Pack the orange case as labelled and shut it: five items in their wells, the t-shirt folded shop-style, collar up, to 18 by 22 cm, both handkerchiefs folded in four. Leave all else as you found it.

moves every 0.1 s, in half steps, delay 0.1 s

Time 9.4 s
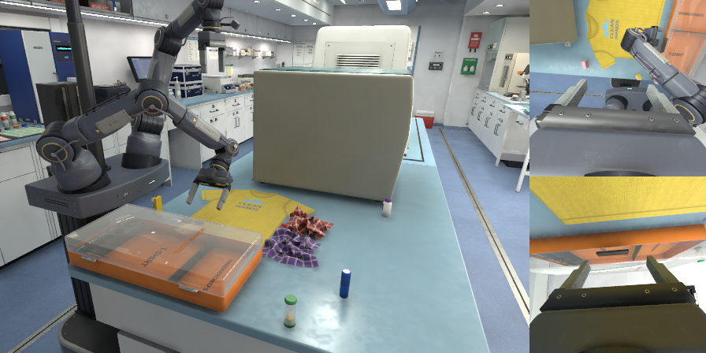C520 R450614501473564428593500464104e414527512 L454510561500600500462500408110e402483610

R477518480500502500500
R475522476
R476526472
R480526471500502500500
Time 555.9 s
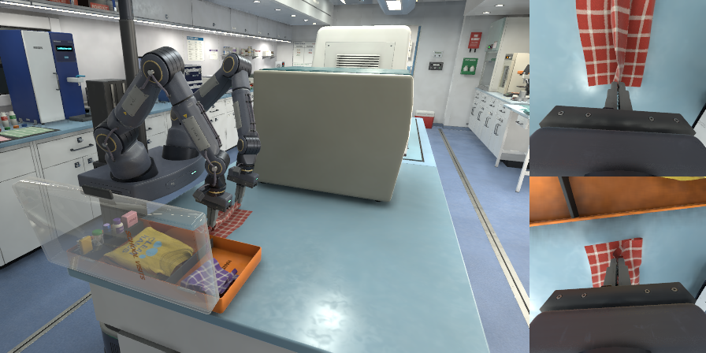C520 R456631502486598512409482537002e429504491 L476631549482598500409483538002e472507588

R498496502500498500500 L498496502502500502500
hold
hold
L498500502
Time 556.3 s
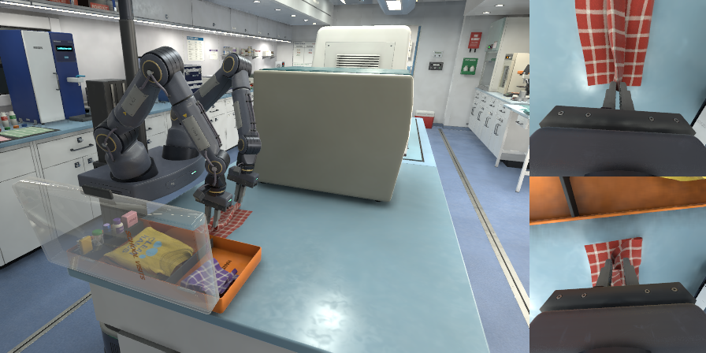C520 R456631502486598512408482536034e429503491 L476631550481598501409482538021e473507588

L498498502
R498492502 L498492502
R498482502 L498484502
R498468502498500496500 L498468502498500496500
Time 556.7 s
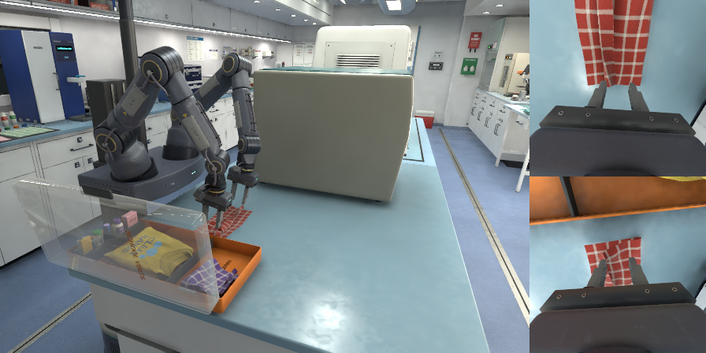C520 R456630502486598512408482536040e428502491 L476630550481598501409482538040e472506589

R496456502497500492500 L498454502497500492500
R494450502497500490500 L494450504495500490500
R494454504497502490500 L492456503495500490500
R496472504496502494500 L496474502
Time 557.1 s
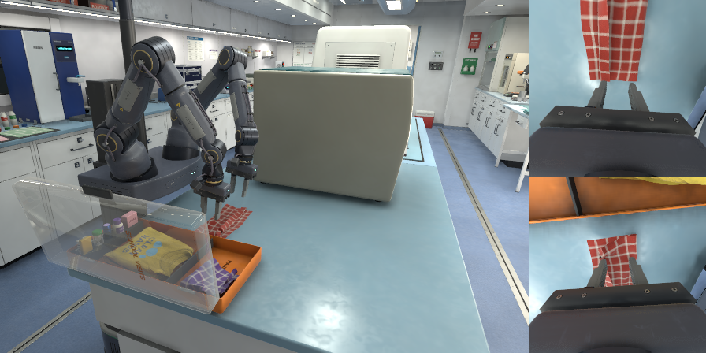C520 R456621502492599510408489537040e420494494 L475621550487599498408488539040e466497593

R496490502498500498500 L500490500500500496500
R500500500
hold
hold
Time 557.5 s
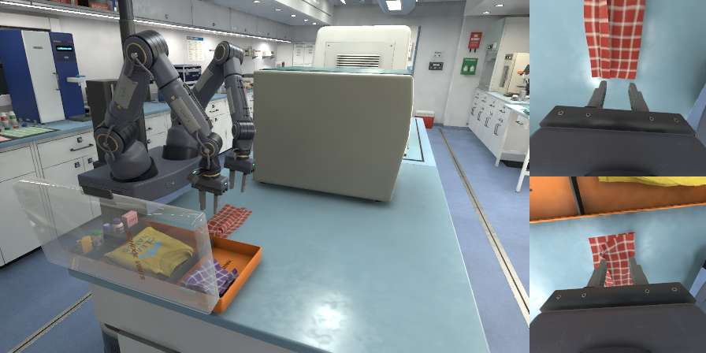C520 R455619502494599509408491537040e419493494 L475619550489599498408491539040e464496593

R498508504498506498495 L494508502498500498495
R498518506496514496486 L492518499498500494486
R497528508492520493500 L488528499501498490500
R497534508491526491477 L488534497501498488477
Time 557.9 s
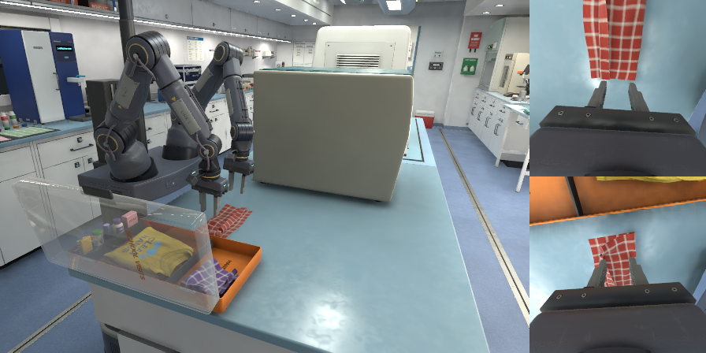C520 R455622503497600506411494546029e422494497 L474622550493600497408495538034e463497590

R497540508491528491500 L490538499501500486500
R498540504491528491496 L494538500501500486493
R498538502492522493500 L496540500501500490500
R500538502494514496500 L498542500500500494500
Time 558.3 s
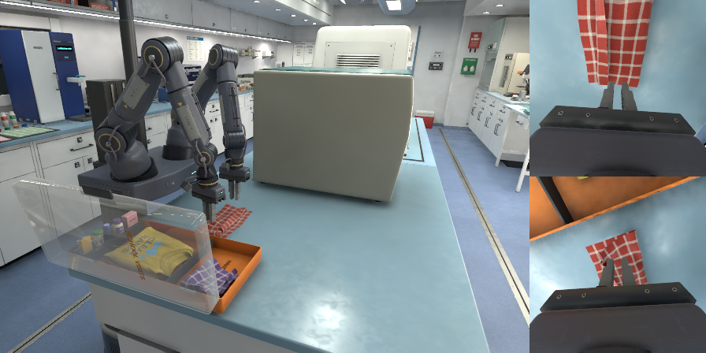C520 R455631504503600500422503562013e430498505 L472631549502600498407503538013e459500579

R500534500 L500536500500500496500
R500530500498502498500 L498528502
R498522502 L496522502
R498514502500500500500 L498514502
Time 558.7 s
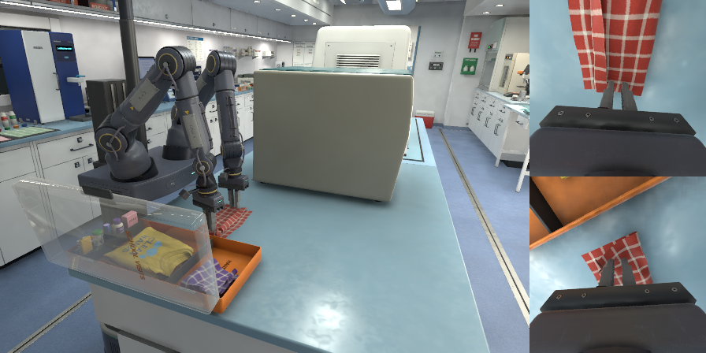C520 R455638504504600498424505565013e436503507 L472638549504600498408504538013e460505573

R498506502 L500506502
hold
hold
hold
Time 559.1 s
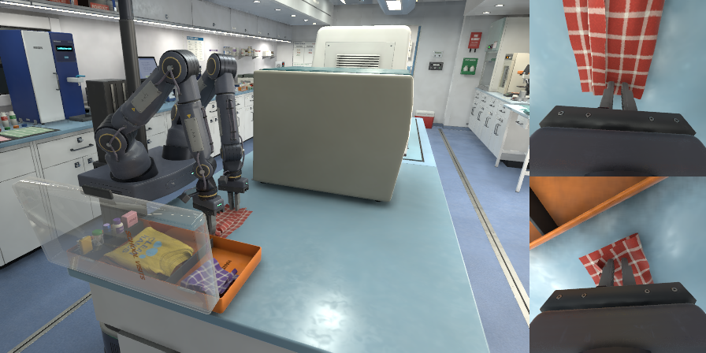C520 R455639504504600498424504564013e437504507 L472639549504600498408504538013e460506572

hold
R500500500 L498500500
hold
R498502502
R498502502500500500506 L500502502500500500506
R500502500
R502502498500500500512 L502502500500500500512
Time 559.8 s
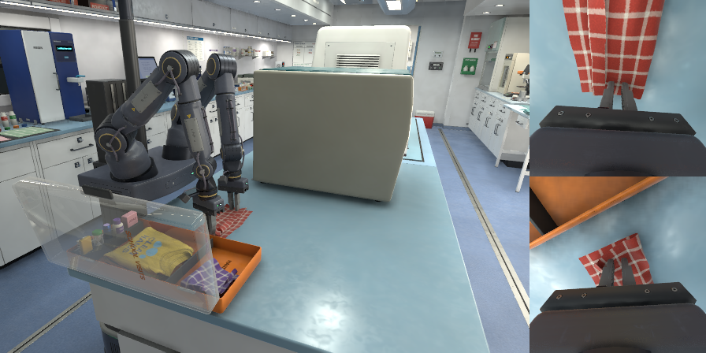C520 R455639504504600498424504564013e437504507 L472639549504600498408504538013e460506572

R504500496 L506502498
R504500496500500500513 L508502499500500500518
R504500496 L504500498
R504500496500500498506 L504500498498500500506
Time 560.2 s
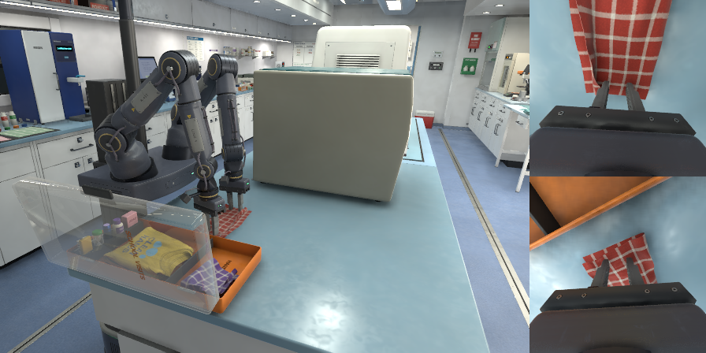C520 R456639503504600499424504564031e437504506 L474639548503600499407504538031e461507573

R506500496 L506500498
R504500496500500500506 L506500498500500498506
R504500496 L504500498
R504500496498500498506 L504500498500500500506
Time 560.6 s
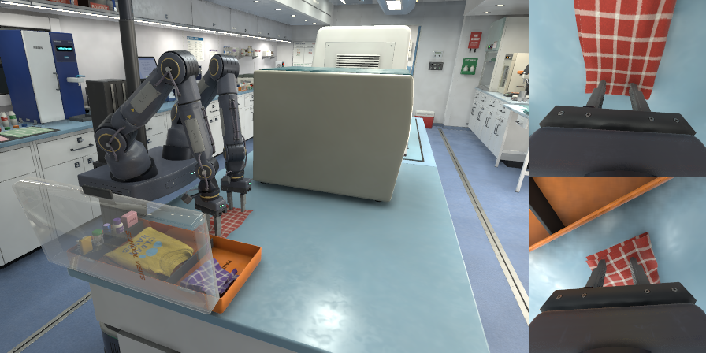C520 R457639502504600499424503564043e437504504 L475639548504600498407504538043e462507573

R506500496498500498500 L506500498
R504500498500500500506 L506500498498500500506
R504500496 L506500498
R504498496500500498506 L506500498500500498506
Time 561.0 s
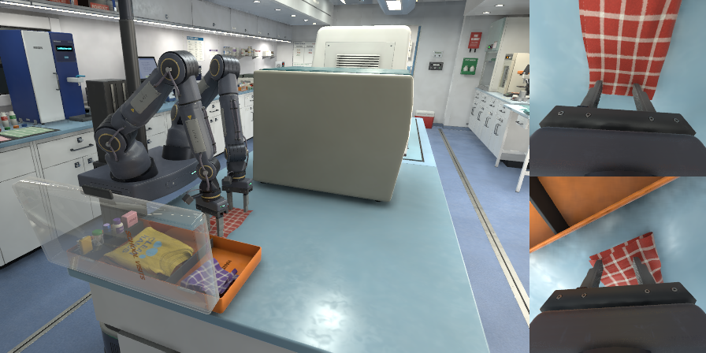C520 R459639501504600499424504565055e437505504 L477639547503600498407504538055e463507574

R506498496 L506500498
R504500496 L504500498
R502500498 L504500500
hold
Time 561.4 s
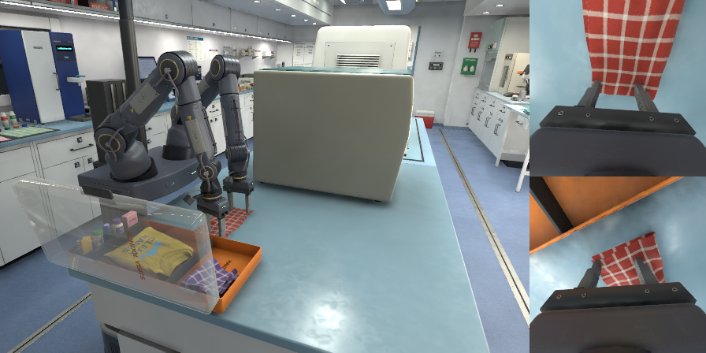C520 R460639500504600499424504564061e437505503 L478639547504600498407504538061e463508574

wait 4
L498502500
hold
hold
R500494502 L500498502
R500476502 L500480502
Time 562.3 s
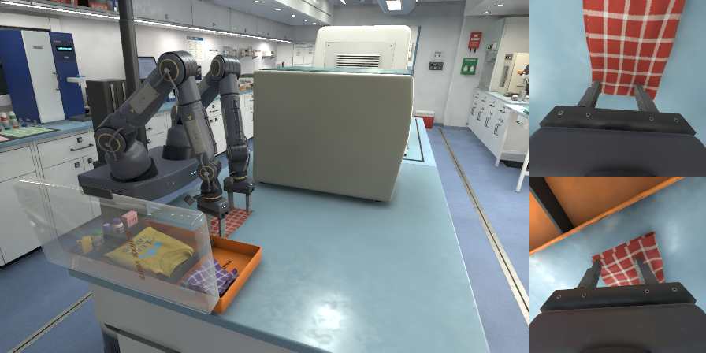C520 R460639500504600499424504564061e436505503 L478639547504600499408504538061e463507574

R498456502498498500497 L498458502
R498450502498490500500 L498446502498500500500
R498456504500480502495 L498448504498500502497
R500470506500472502500 L499460508
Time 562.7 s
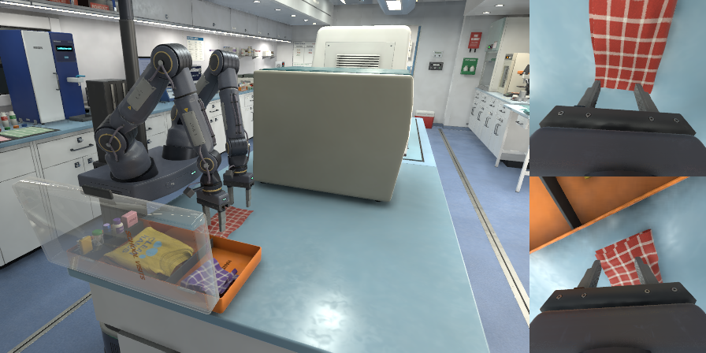C520 R460629501504600498419504558056e430497504 L478629547503600498408504538061e461500581

R502480506500468502497 L501470514498500502500
R499482508500466502500 L503474520
R501484512500466502497 L505478522498500502497
R501486514500468502500 L504482526
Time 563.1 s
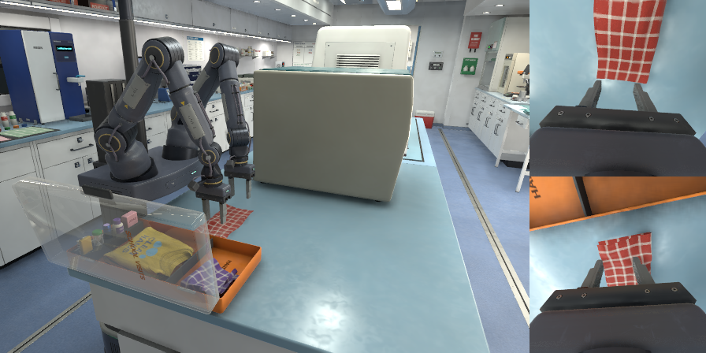C520 R460625502503600499407503537050e426495502 L479623551502600496407503538055e461496588

R503490514500468502497 L504484528500500502500
R501490516500466502500 L504484530500500504500
R501490518500466500497 L504486530498500504500
R501492518500466500500 L504488530
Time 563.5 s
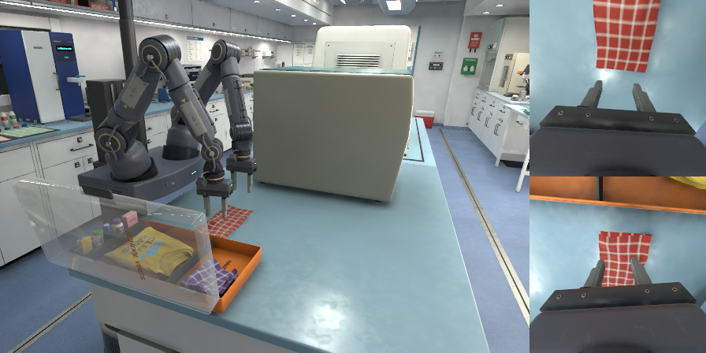C520 R461624505502600500401502515044e425495501 L480620556500600496407502538055e462494596

R503494518500468502497 L502490530498500502496
R503496516500468502500e503504490 L502490528
R501496518500466502497e503504490 L502488528498500502495
R501496516500468502500e502504494 L501488522
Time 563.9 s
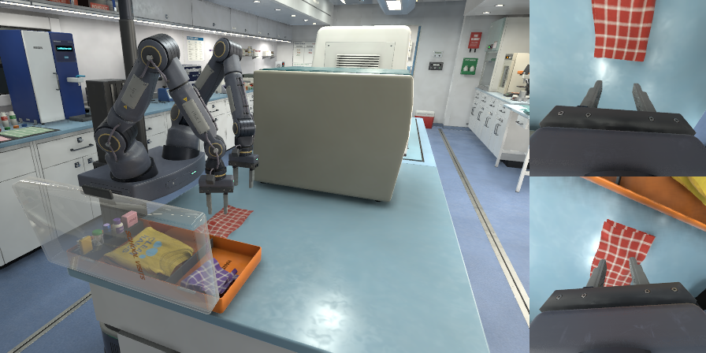C520 R462623509501600500401501490038e425495500 L481618562499600494407501538055e463492602

R503498516500468502500e504506496 L501490520500500502500
R501500516500468500500e504506496 L499490518500500502500
R503500516500466500500e506506496 L499488516
R503500516500466500500e506506496 L499488514
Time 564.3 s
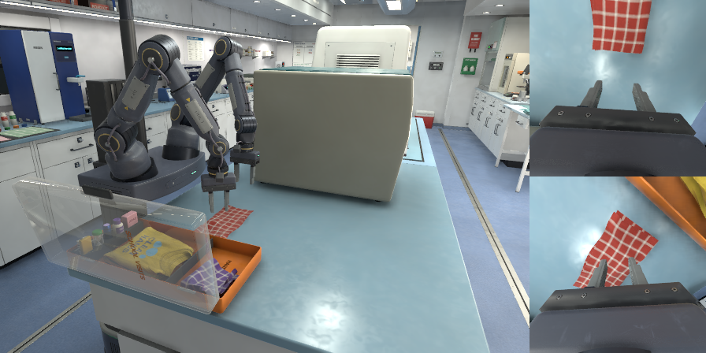C520 R462623512500600500406500466038e426496499 L481616567498600493407500538050e462490607

R503502516500466500500e506506496 L499490514
R501504516500468500500e508508497 L499490512
R501504516500468500500e508508497 L497488512
R503504516500468500500e510510497 L497490512
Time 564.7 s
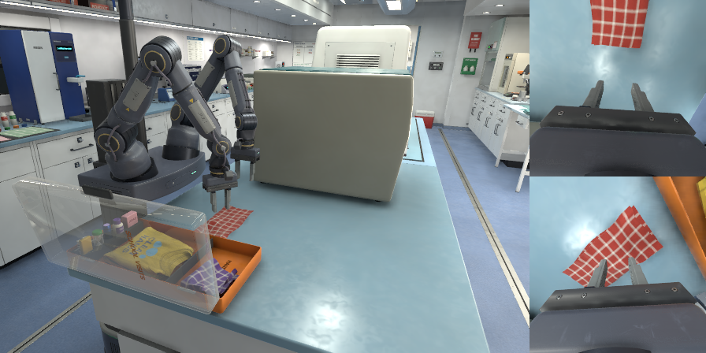C520 R463623516499600500418499443038e427497499 L481614569497600493407500538050e461489610

R503506516500466500500 L497490512
R503508518500466498500 L495490510
R503510518500468498500 L495492510
R503510518500466500500 L495492508
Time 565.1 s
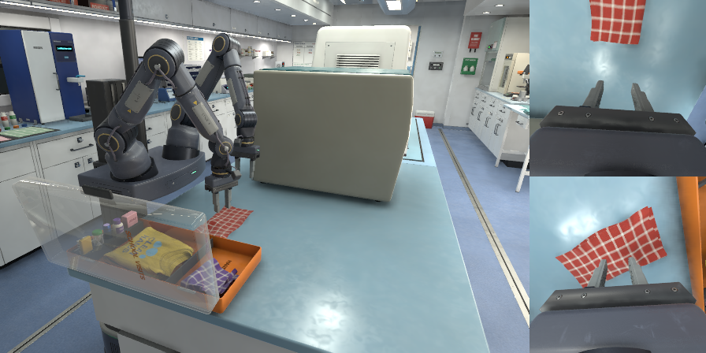C520 R464625519500600500435500424038e430499499 L481612572497600493407500538050e459488613

R505510516500468500500 L497492508
R503512516500472500500 L496494506
R503510514500474500500 L496494506
R501508512500480500500
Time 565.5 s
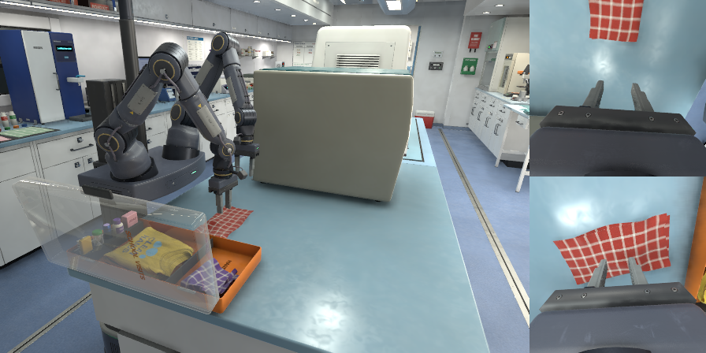C520 R465628523500600500454500411038e433502499 L480611573497600493407500538050e458487614

R499504508500488500500 L496496502
R500502504500494500500
hold
hold
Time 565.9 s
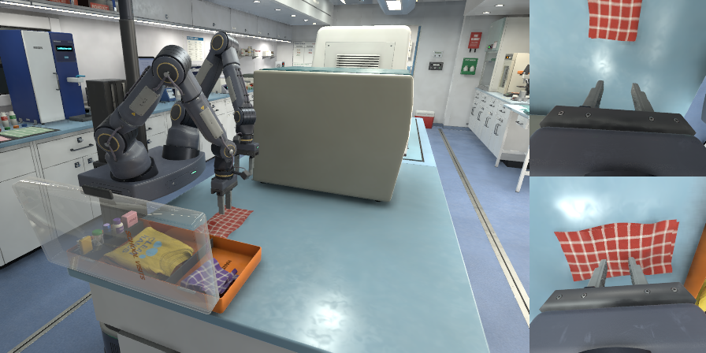C520 R466629524499600500462499408038e434503500 L480610573497600493407500538050e458487615

hold
R498504500
R498512500
R496518500
R496522500500500498500
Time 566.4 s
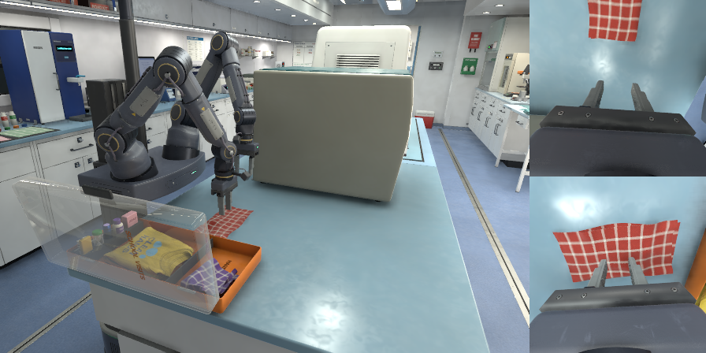C520 R466631524499600500462500408038e435505500 L480610573497600493407500538050e458487615

R496526500
R498526500
R498522500
R498518500
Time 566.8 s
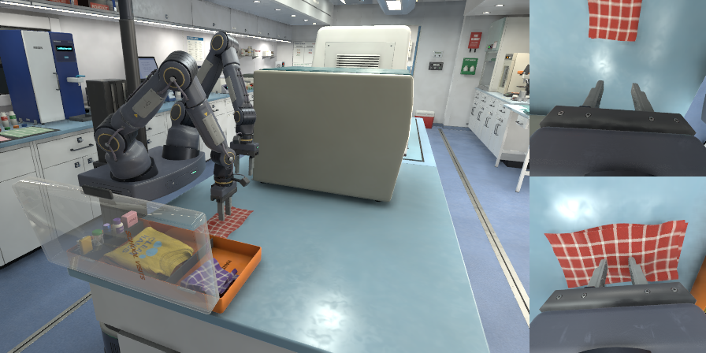C520 R465637524500600500462500408038e439508502 L480610573497600493407500538050e458487615

R498512500
R498510500
hold
hold
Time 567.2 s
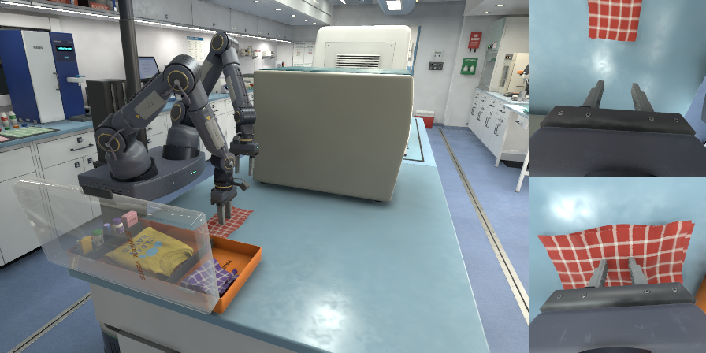C520 R465639524500600500462500408038e440509503 L480610573497600493407500538050e458487615

hold
R498500500
R498502500
R498504500
R498504502
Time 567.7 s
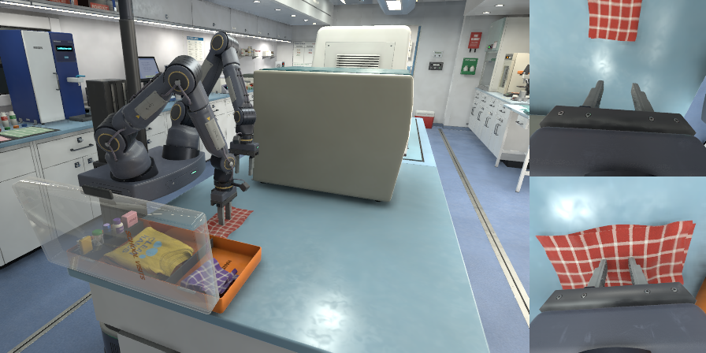C520 R465640524500600500462500408038e441509503 L480610573497600493407500538050e458487615

R498506500
R498504500
R498504500500500500494
hold
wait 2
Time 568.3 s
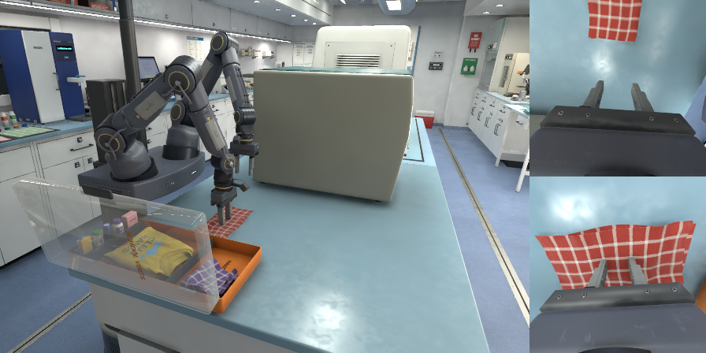C520 R465640524500600500462500408038e441509503 L480610573497600493407500538050e458487615

hold
hold
R498502500500500500495
hold
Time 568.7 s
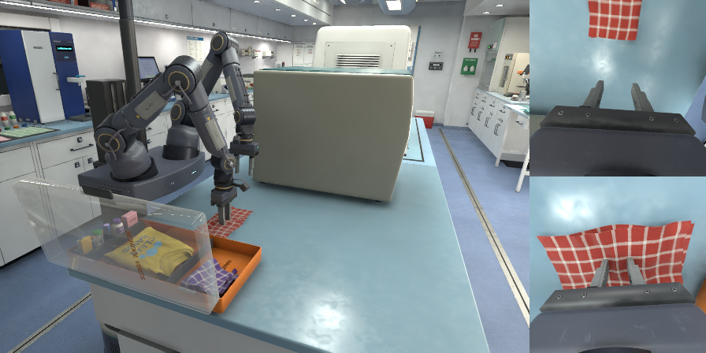C520 R465640524500600500462500408028e441509503 L480610573497600493407500538050e458487615

R498504502
hold
R498504500500500500495
hold
hold
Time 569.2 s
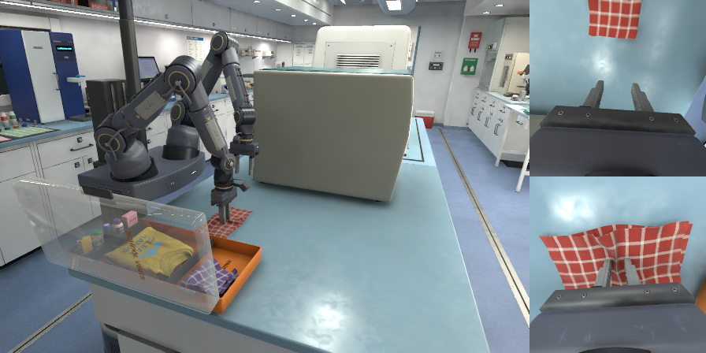C520 R466640524500600500462500408023e441510503 L480610573497600493407500538050e458487615

hold
R498504500500500500495
hold
hold
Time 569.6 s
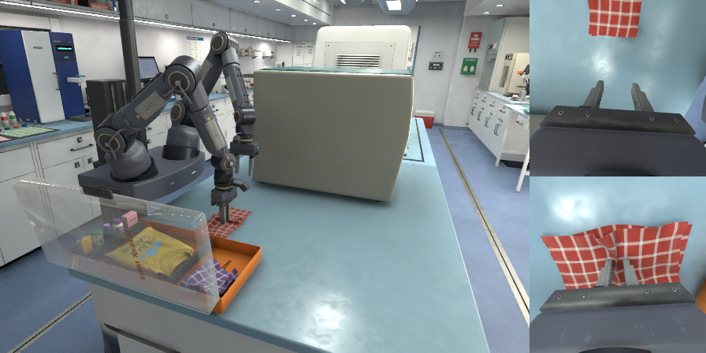C520 R466640524500600500462500408019e441510503 L480610573497600493407500538050e458487615

hold
R498504500500500500494
hold
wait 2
R498504500500500500496
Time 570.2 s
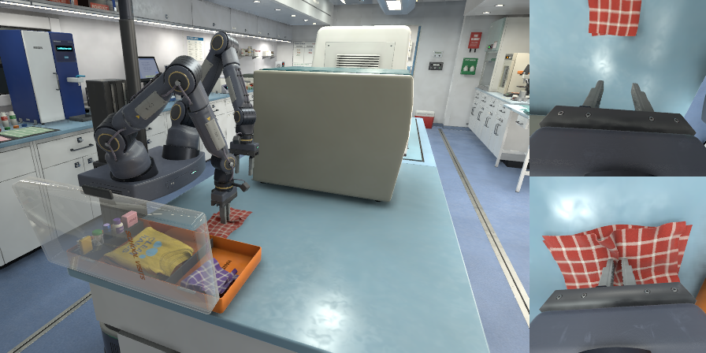C520 R466640524500600500462500408013e441510503 L480610573497600493407500538050e458487615

hold
hold
hold
R496504500500500500497
hold
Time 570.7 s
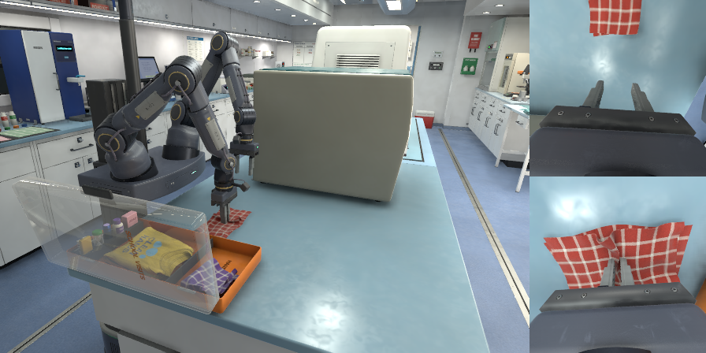C520 R466640524500600500462500408004e441510503 L480610573497600493407500538050e458487615

R496504500500500500503
R498498500
hold
hold
hold
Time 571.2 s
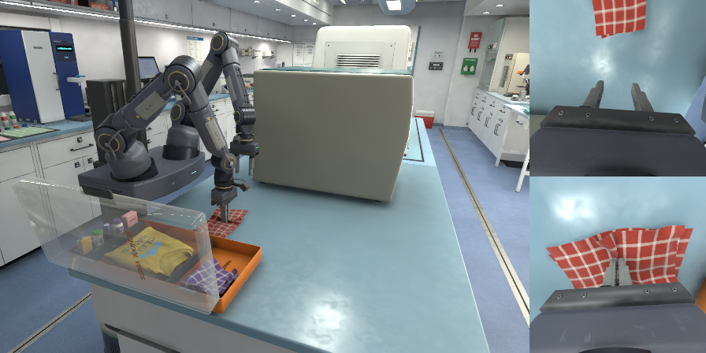C520 R466639524500600500462500408004e440509503 L480610573497600493407500538050e458487615

hold
R498488500500500500495
R498476500
R498462500
R498452502
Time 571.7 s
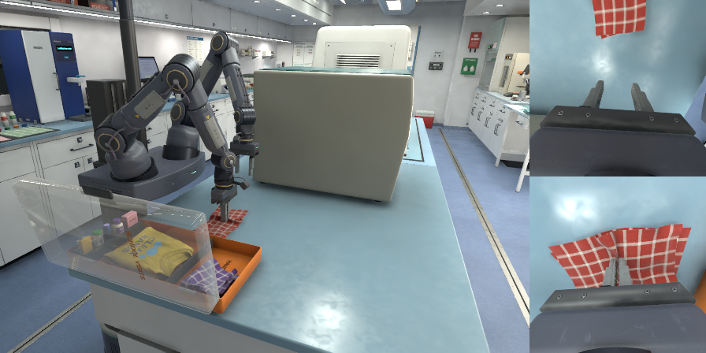C520 R466636524500600500462500408004e437506501 L480610573497600493407500538050e458487615

R498448502
R498450500
R498450500
R498450500
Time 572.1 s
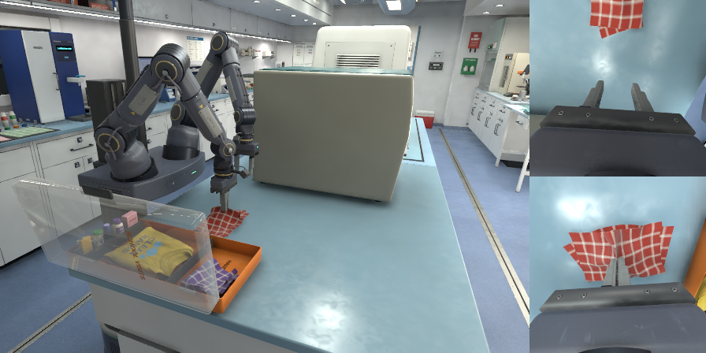C520 R466624524500600500462500408002e430500499 L480610573497600493407500538050e458487615

R500448498
R500450496
R502456496
R502462496
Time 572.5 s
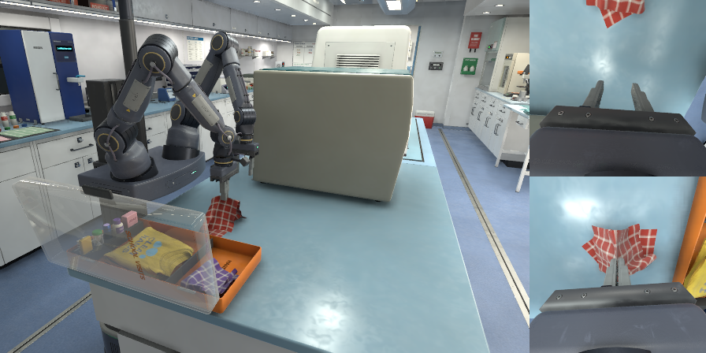C520 R466614523500600500462500408002e423495497 L480610573497600493407500538050e458487615

R502472498
R500480498
R500488498
hold
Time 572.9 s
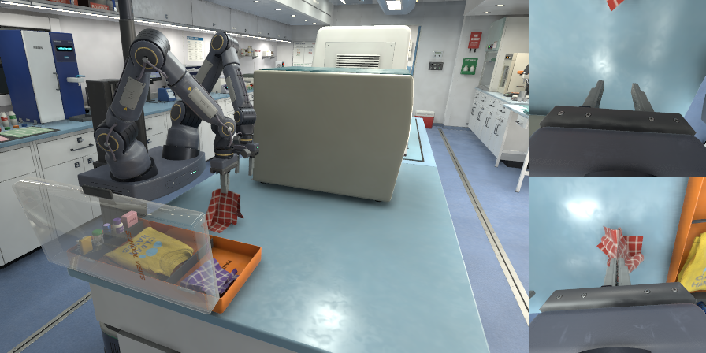C520 R467609522500600500462500408002e420493496 L480610573497600493407500538050e458487615

hold
hold
hold
hold
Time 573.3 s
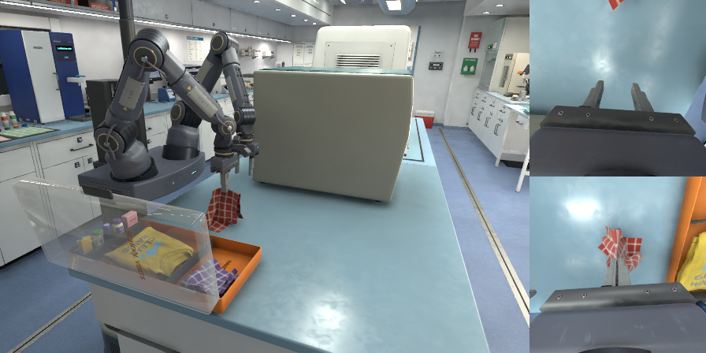C520 R467609522500600500462500408002e420493496 L480610573497600493407500538050e458487615

hold
hold
hold
hold
R490486505
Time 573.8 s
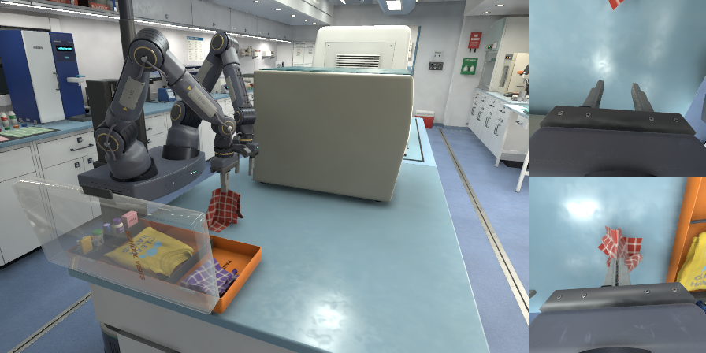C520 R467609522500600500462500408002e420493496 L480610573497600493407500538050e458487615

R481470509500498498500
R475452512
R471442514
R471436516502500502500
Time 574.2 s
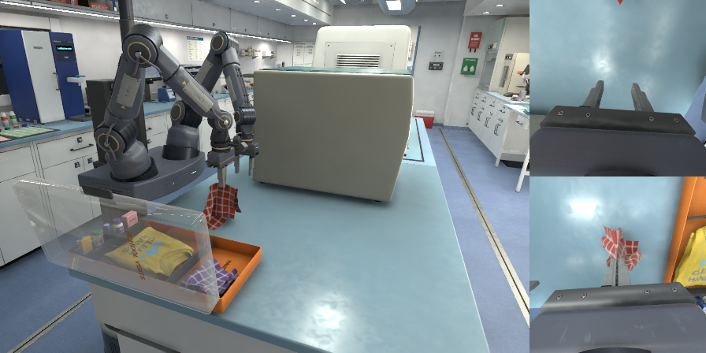C520 R463601524501600500462500407002e411488497 L480610573497600493407500538050e458487615

R471434516502500504500
R473436516503500510500
R479440517505500514500
R504476504505500514500e515510489
